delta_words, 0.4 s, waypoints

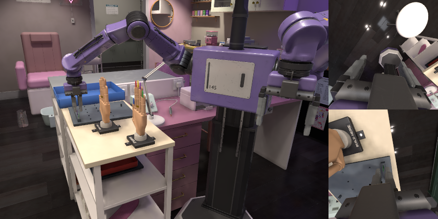R -397 395 1059, 0 100 0, -90 0 -43, 14. L 293 230 537, 0 100 0, -86 0 51, 94. Base. Camera 475, 1 35 94, 100 -2 0

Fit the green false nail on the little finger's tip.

R down 26 L right 0 B500500500
